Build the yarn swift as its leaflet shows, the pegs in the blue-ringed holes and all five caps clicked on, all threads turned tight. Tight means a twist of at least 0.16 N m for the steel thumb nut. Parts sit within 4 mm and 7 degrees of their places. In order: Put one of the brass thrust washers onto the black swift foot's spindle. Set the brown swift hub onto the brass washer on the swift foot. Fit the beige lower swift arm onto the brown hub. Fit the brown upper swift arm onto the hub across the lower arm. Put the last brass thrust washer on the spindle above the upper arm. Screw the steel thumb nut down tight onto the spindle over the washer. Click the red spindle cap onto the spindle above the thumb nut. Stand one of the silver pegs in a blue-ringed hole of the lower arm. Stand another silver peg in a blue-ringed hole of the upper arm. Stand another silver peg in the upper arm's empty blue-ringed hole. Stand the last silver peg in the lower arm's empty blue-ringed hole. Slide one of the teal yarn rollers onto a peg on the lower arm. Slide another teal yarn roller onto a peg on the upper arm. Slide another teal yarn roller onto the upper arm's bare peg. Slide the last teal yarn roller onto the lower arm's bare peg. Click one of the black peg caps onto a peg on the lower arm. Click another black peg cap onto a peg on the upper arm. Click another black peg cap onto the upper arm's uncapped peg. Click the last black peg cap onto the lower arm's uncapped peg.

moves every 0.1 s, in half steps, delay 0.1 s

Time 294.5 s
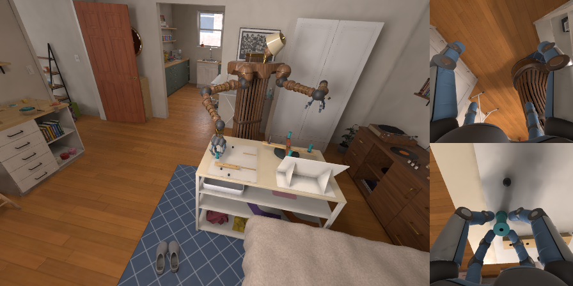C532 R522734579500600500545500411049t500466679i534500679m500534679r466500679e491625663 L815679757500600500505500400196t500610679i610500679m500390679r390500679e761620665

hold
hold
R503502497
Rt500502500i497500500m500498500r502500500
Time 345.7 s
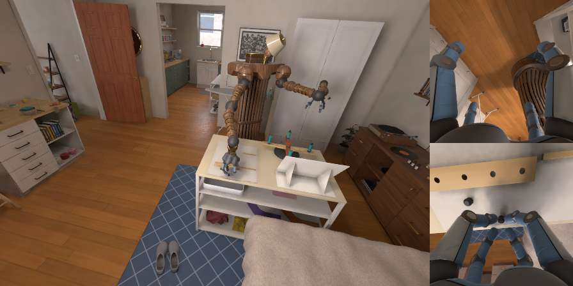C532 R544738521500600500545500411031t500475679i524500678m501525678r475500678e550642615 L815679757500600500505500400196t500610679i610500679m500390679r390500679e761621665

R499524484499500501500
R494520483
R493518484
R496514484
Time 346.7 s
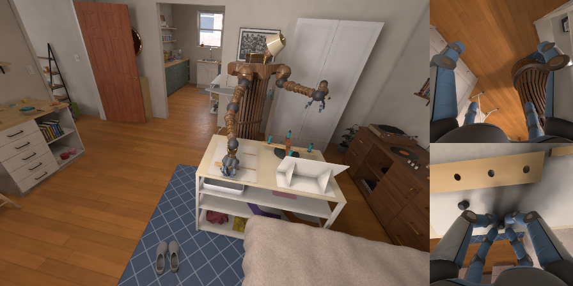C532 R544743521500600499545499411031t500475678i524500678m501525678r475500678e552645615 L815679757500600500505500400196t500610679i610500679m500390679r390500679e761621665

Rt500504500i496500500m500496500r504500500
Rt500504500i496500500m500496500r504500500
Rt500504500i496500500m500496500r504500500
Rt500504500i495500500m500495500r504500500
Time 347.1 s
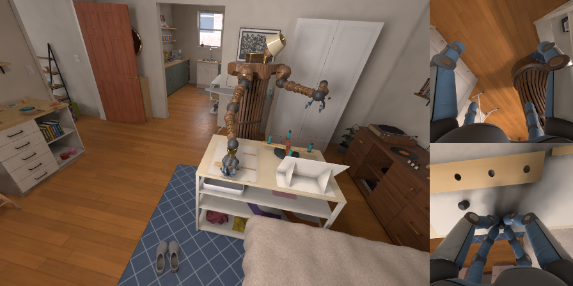C532 R544743521500600499545499411020t500481679i519500679m500520679r480500679e552645615 L815679757500600500505500400196t500610679i610500679m500390679r390500679e761621665

Rt500504500i495500500m500495500r505500500
Rt500500501i500501500m500498500r502500500
Rt500506496i490500494m500490494r510500494
Rt500514491i479500487m500479487r521500487
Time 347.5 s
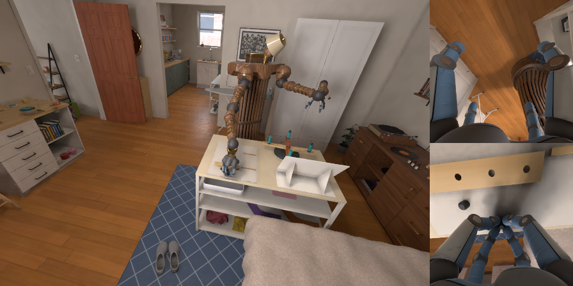C532 R544742521500600499545499411015t500483679i517500679m500518680r483500679e552645615 L815679758500600500505500400196t500610679i610500679m500390679r390500679e761621665

R497506483t500519487i472500481m500472481r528500481
Rm500474482r526500482
Rt500517489m500474482
hold
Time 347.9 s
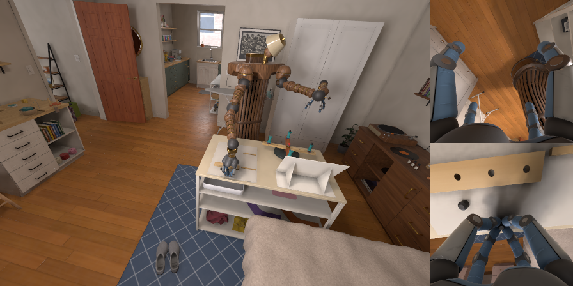C532 R544743521500600499545499411011t500485677i515500678m500516678r484500678e552645615 L815679757500600500505500400196t500610679i610500679m500390679r390500679e761621665

hold
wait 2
R499506484
hold
R499506484
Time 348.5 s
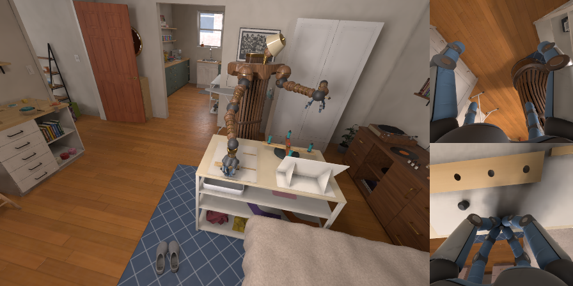C532 R544743521500600499545499411011t500485677i515500678m500516678r484500678e552645615 L815679757500600500505500400196t500610679i610500679m500390679r390500679e761621665

hold
hold
R503488486
R509468489e404448525
R524450496
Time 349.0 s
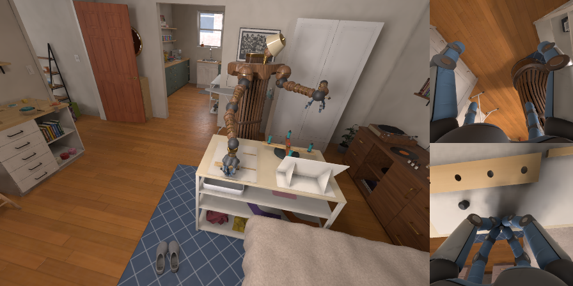C532 R545739520499600499545499411011t500485677i515500678m500516678r484500678e548642616 L815679757500600500505500400196t500610679i610500679m500390679r390500679e761621665

R547444507501498499500
R571442517
R586446522e418434528
R596454523e435438525
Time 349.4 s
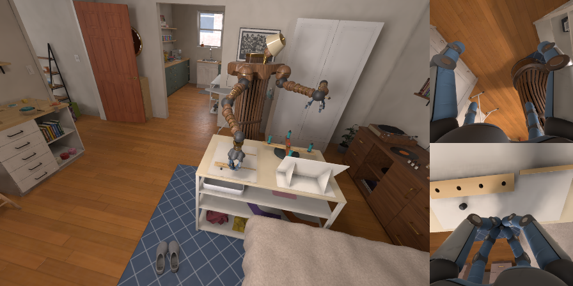C532 R558726525499600499545499411011t500485677i515500678m500516678r485500678e538632618 L815679758500600500505500400196t500610679i610500679m500390679r390500679e761621665

R600460525e448446521
R603464525e460452514
R605468526504500499500e469456514
R605470526e477458508
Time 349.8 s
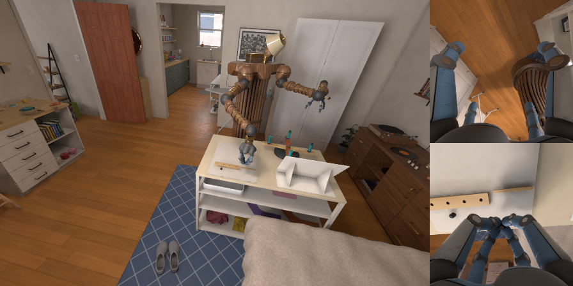C532 R580717532499600499545500411011t500485677i515500678m500516678r485500678e538625617 L815679757500600500505500400196t500610679i610500679m500390679r390500679e761621665

R603472525e480456508
R606472525501500499500e487456504
R606472525e490462501
R605474526e496464501
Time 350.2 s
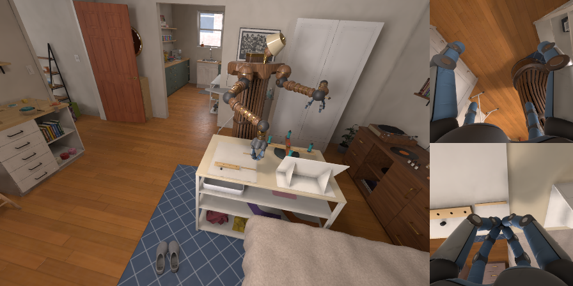C532 R602710539499600499545500411011t500485677i515500678m500516678r485500678e544621614 L815679758500600500505500400196t500610679i610500679m500390679r390500679e761621665

R603474527e499464499
R603470525e507458496
R603478527e511464494
R605470523e513462496
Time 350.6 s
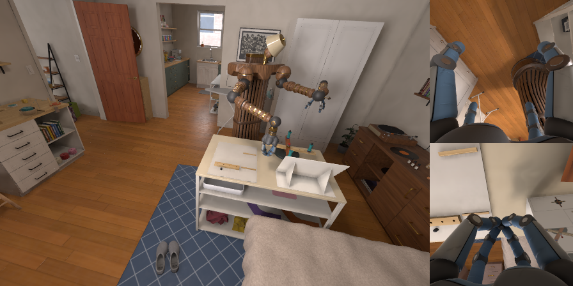C532 R625703546499600500545500411011t500485677i515500678m500516678r485500678e553617610 L815679757500600500505500400196t500610679i610500679m500390679r390500679e761621665

R603476527e517468494
R603476525e524464493
R602476526e527466493
R603478527e528468495
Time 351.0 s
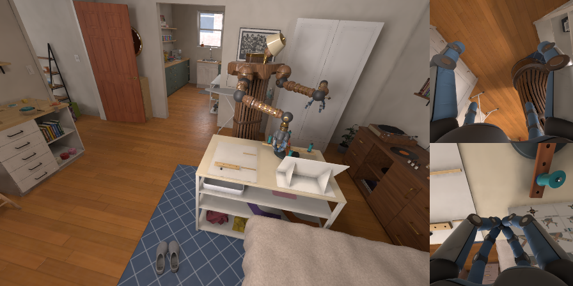C532 R647697553499600500545500411011t500485677i515500678m500516678r485500678e566614607 L816680758500600500505500400196t500610679i610500679m500390679r390500679e761621665

R602480526e535468493
R595484522e533466496
R585490520e528470497
R573498517
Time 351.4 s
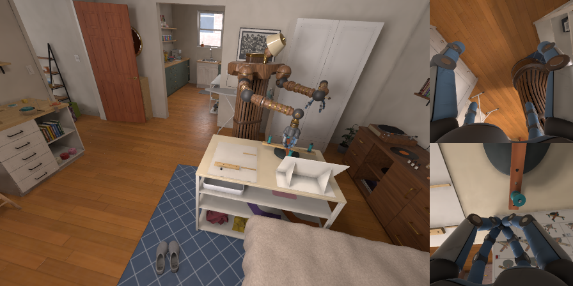C532 R668693559499600500545500411011t500485677i515500678m500516678r485500678e581612605 L816680758500600500505500400196t500610679i610500679m500390679r390500679e761621665

R562506515
R542518506
R525524500
R511524497
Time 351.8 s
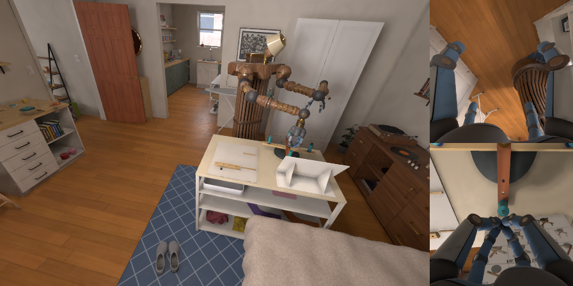C532 R678696562499600500545500411011t500485677i515500678m500516678r485500678e589615604 L816680758500600500505500400196t500610679i610500679m500390679r390500679e761621665

R504518496
R500512494
R500508494
hold
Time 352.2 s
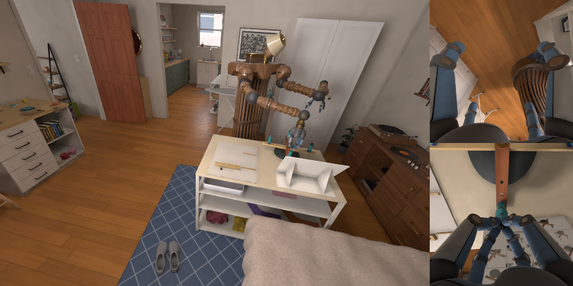C532 R678698562500600500545500411011t500485677i515500678m500516678r485500678e589616604 L816679758500600500505500400196t500610679i610500679m500390679r390500679e761621665

hold
R503504494
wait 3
R499504493
hold
hold
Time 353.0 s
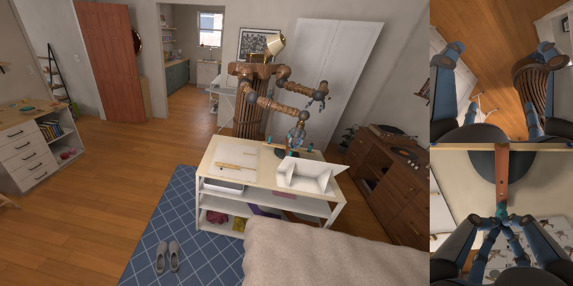C532 R678698562500600500545500411011t500485677i515500678m500516678r485500678e589616604 L816680758500600500505500400196t500610679i610500679m500390679r390500679e761621665

R501502493
hold
Ri473499481m500474483r525500483
hold
hold
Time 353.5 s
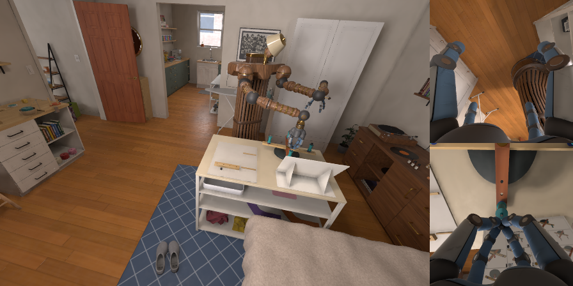C532 R678698562500600500545500411011t500485678i515499678m500516678r484500678e589616604 L816680758500600500505500400196t500610679i610500679m500390679r390500679e761621665

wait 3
R504514504e469478500
R508524511e467480501
R507524507
R504520499
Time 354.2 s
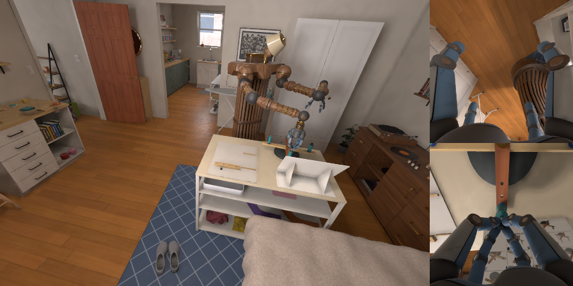C532 R679701564500600500545500411011t500485678i515499678m500516678r484500678e589617604 L816680758500600500505500400196t500610679i610500679m500390679r390500679e761621665

R501516496
R501514496
R500512494
R501512493
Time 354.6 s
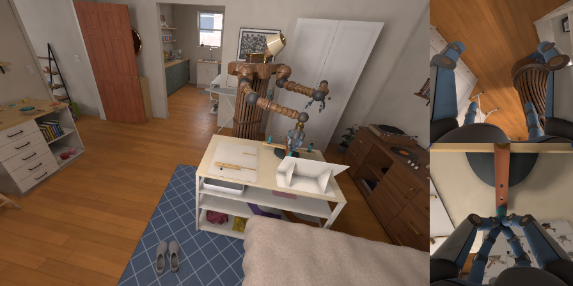C532 R679703565500600500545500411011t500485678i515499678m500516678r484500678e589618605 L816680758500600500505500400196t500610679i610500679m500390679r390500679e761621665

R501514493
R501516496
R501516496
R501514496
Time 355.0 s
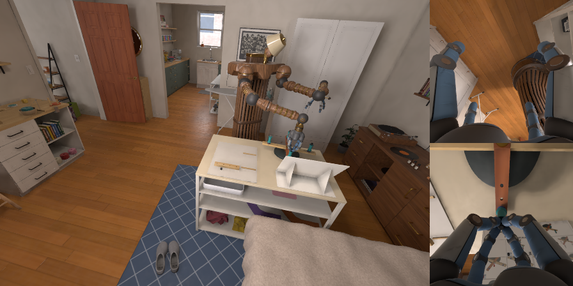C532 R679706564500600500545500411011t500485678i515499678m500516678r484500678e589620605 L816680758500600500505500400196t500610679i610500679m500390679r390500679e761621665

hold
hold
hold
R501510493
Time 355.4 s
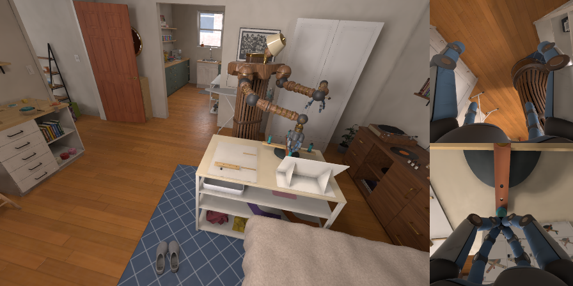C532 R679707565500600500545500411011t500485678i515499678m500516678r484500678e589620605 L816680758500600500505500400196t500610679i610500679m500390679r390500679e761621665

R501514493
R501516496
R501516496
R501520496
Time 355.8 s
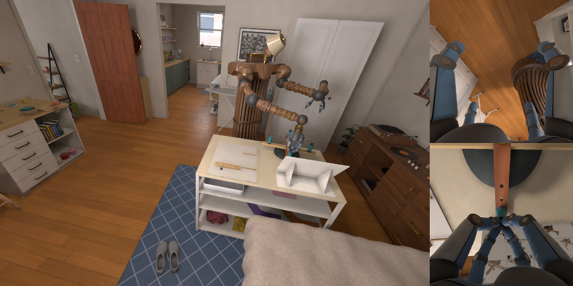C532 R679708565500600500545500411011t500485677i515499677m500516678r484500678e590621605 L816680758500600500505500400196t500610679i610500679m500390679r390500679e761621665

R500522494
R500524494
R501526496t501517490i474499483r526499483e469482500
R501526496
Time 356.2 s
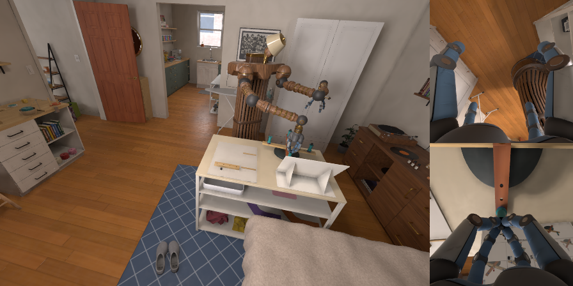C532 R679709564500600500545500411011t500485677i515500677m500516678r484500677e590622605 L816680758500600500505500400196t500610679i610500679m500390679r390500679e761621665

Ri474500483r526500483
R500520497
R501514496
R501510496
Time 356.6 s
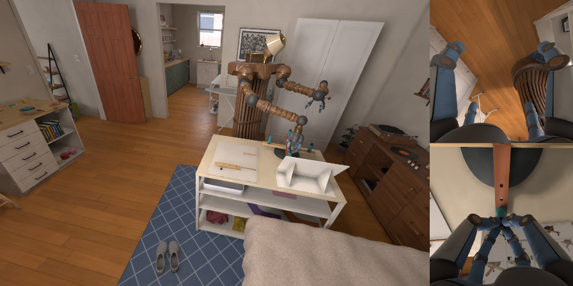C532 R679709564500600500545500411011t500485677i515500677m500516678r484500677e590622605 L816680758500600500505500400196t500610679i610500679m500390679r390500679e761621665

R501506496
R500502497
R500500497
R501496496
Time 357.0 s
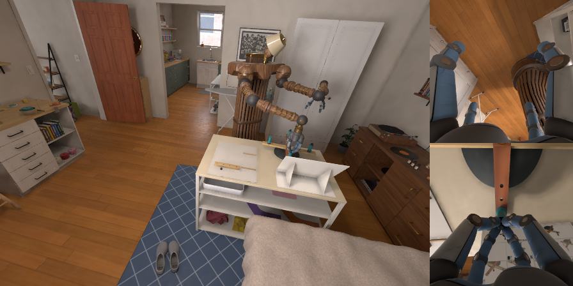C532 R679709564500600500545500411011t500485678i515500677m500516678r484500677e590621605 L816680758500600500505500400196t500610679i610500679m500390679r390500679e761621665

R501494496
R501492496
R500494494
R501498493
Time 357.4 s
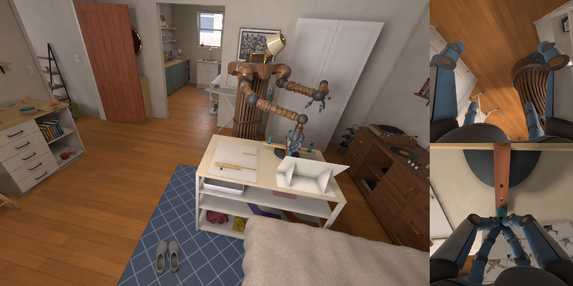C532 R679706565500600500545500411011t500485678i515500678m500516678r484499677e589620605 L816679758500600500505500400196t500610679i610500679m500390679r390500679e761621665

R501500493
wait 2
R501504496
hold
Rt500514492i479500488m500480488r520500488
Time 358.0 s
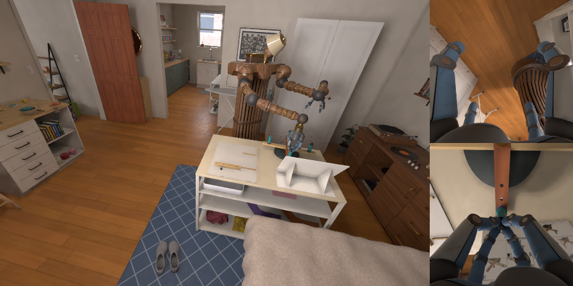C532 R679706565500600500545500411012t500484678i516499678m500516678r484499678e589620605 L816679758500600500505500400196t500610679i610500679m500390679r390500679e761621665

Rt500505497i493500496m500493496r507500496
R503502494t500499500i501500500m500501500r499500500
R503500494t500499500m500501500r499500500
Rt500498500i501500500m500501500r499500500
R500500494t500498499i502500499m500502499r498500499
Rt500494499i506500499m500506499r495500499
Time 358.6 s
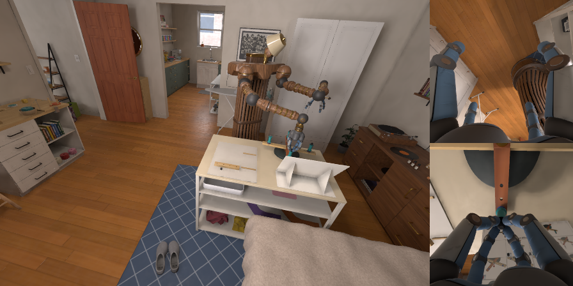C532 R679705564500600500545500411017t500482678i518500678m500518678r482499678e589620605 L816680758500600500505500400196t500610679i610500679m500390679r390500679e761621665

Rt500494500i507500500m500506500r494500500
Rt500495501m500505501
Rr497500501
Rt500499501i501500501
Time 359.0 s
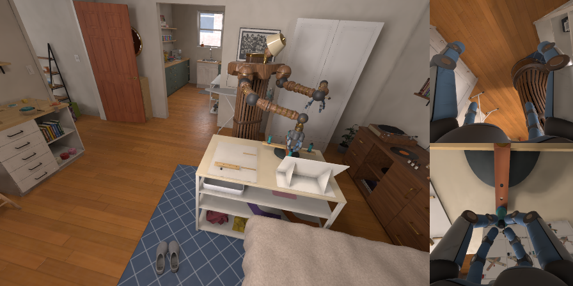C532 R679705564500600500545500411030t500475678i525500678m500524678r476499678e589620605 L816680758500600500505500400196t500610679i610500679m500390679r390500679e761621665

Rt500499501i501500501m500502501r498501501
Rt500488505i517500506m500513505r483501506
Rt500461508i556500508m500540508r443500509
Rt500442505i597500492m500566504r403500492
Rt500438497i595501476m500569495r405500476
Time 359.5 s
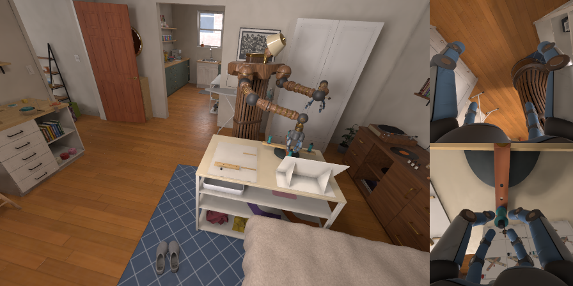C532 R679705564500600500545500411083t500447686i561499688m500550686r438500688e589620605 L816680758500600500505500400196t500610679i610500679m500390679r390500679e761621665

Rt500455492i562501473m500547492r437500472
Rt500474493
Ri512500490r488500490
hold
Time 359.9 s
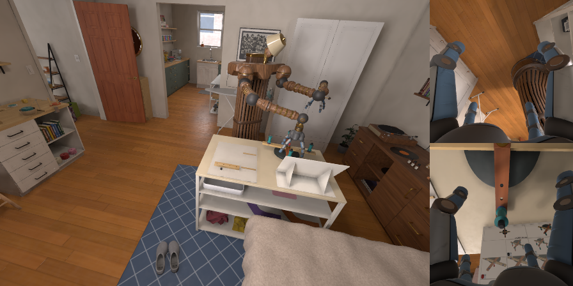C532 R679705564500600500545500411195t500391679i641500662m500608680r358500661e589620605 L816680758500600500505500400196t500610679i610500679m500390679r390500679e761621665

hold
R500486494t500508500m500498500
R492470494t500514500m500492500e455454500
R463470488t500512500m500489500e432448502
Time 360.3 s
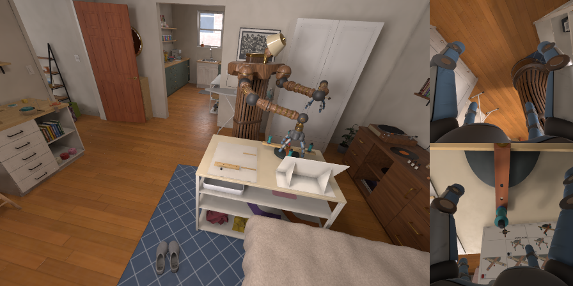C532 R678702564500600500545500411194t500394679i645500658m500607679r354500657e588617604 L816680758500600500505500400196t500610679i610500679m500390679r390500679e761621665

R431480481t500509500m500490500
R408492478501496499500t500506500m500490499
R397502475501494499500t500504500m500490500e381470516
R394510475500492500500t500505500m500489500e381472522
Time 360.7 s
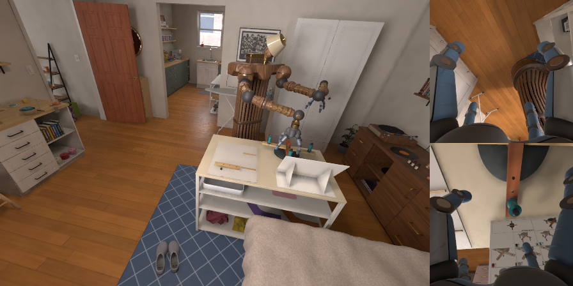C532 R662698562500600500547499412166t500407679i646500657m500593679r354500657e572614606 L816679758500600500505500400196t500610679i610500679m500390679r390500679e761621665

R394512475501490501500t500506500m500489500e385480526
R395516477501490501500t500507500m500489500e391484529
R397518475501488501500t500508500m500489500e391482535
R395518474501486501500t500508500m500489500e398482536
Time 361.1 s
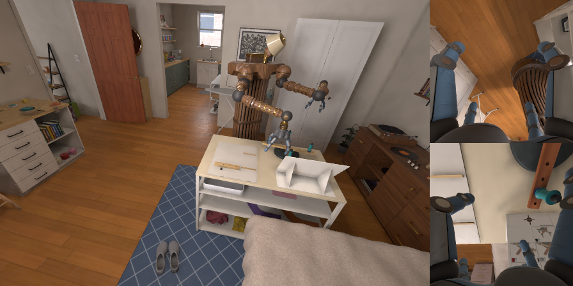C532 R639700558500600499554499416145t500415679i646500657m500579679r354500657e554615610 L815680758500600500505500400196t500610679i610500679m500390679r390500679e761621665

R394518475503486500500t500507500m500489500e401480539
R395520477500486500500t500507500m500488500e399486543
R395518477500488500500t500508500m500488500e405484546
R395520477500488500500t500508500m500488500e408484546
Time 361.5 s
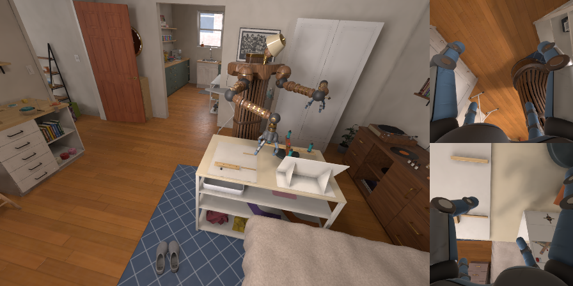C532 R615704553500600500563499422121t500424679i646500657m500565679r354500657e539616616 L815679757500600500505500400196t500610679i610500679m500390679r390500679e761621665

R395520477500486500500t500510500m500488500e411484549
R395518477501486501500t500511500m500487500
R394520475501488501500t500512500m500487500
R395520477499488501500t500512500m500487500e423490550
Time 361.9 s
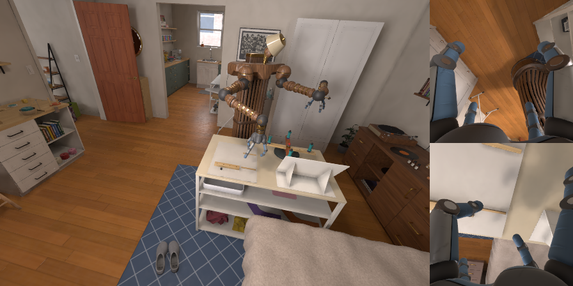C532 R592707549501600501571500429093t500437679i646500657m500550679r354500657e528618622 L815679758500600500505500400196t500610679i610500679m500390679r390500679e761621665

R395518477499486501500t500513500m500487500e426484553
R395518477500486500500t500513500m500487500e430486552
R394520475499488501500t500513499m500487499e435490551
R395524477499490501500t500513499m500492499e437496551
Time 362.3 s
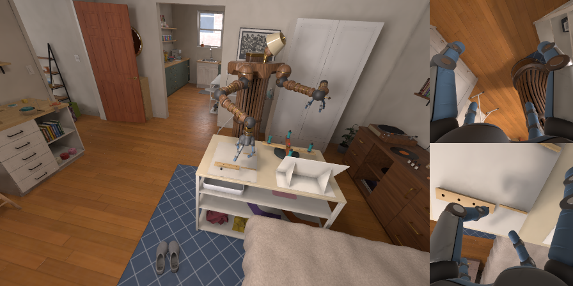C532 R568711545501600500578500437061t500454679i646500657m500535680r354500657e520621628 L815680758500600500505500400196t500610679i610500679m500390679r390500679e761620665

R398520474499492501500t500512500m500494500e442492546 Le528488517
R398528477500494503500t500511500m500496500e446496545
R401528477t500505500m500499499e449500545
R410526477t500506497i498500502m500487495r503500503e453498544
